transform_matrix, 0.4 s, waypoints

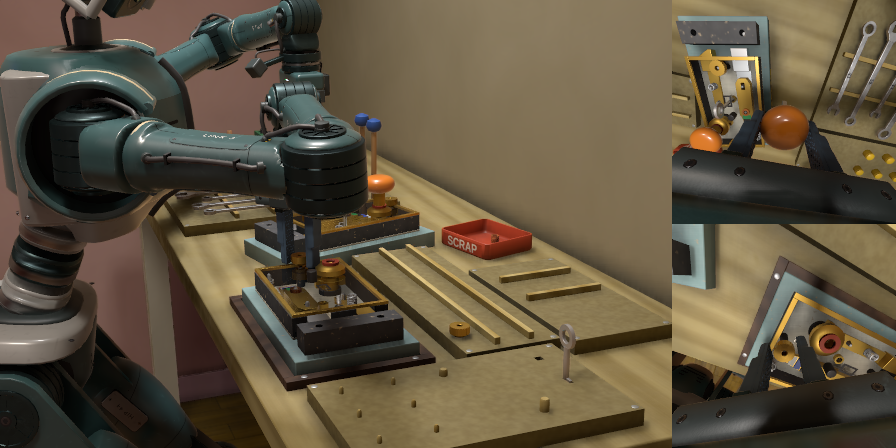R 299 -107 55, 0 -1 -100, 76 -65 1, 31. L 339 232 148, 0 0 -100, -20 98 0, 51. Base. Camera 201 -1373 460, 11 96 -27, 99 -13 -3
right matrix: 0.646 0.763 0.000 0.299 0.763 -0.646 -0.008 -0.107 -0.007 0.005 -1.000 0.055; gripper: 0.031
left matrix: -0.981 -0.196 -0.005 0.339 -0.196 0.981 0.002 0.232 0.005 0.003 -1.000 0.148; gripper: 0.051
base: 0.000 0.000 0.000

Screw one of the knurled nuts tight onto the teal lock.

right matrix: -0.190 0.982 -0.003 0.299 0.982 0.190 -0.007 -0.107 -0.006 -0.004 -1.000 0.055
left matrix: -0.981 -0.195 -0.005 0.340 -0.195 0.981 0.002 0.232 0.004 0.003 -1.000 0.149; gripper: 0.041
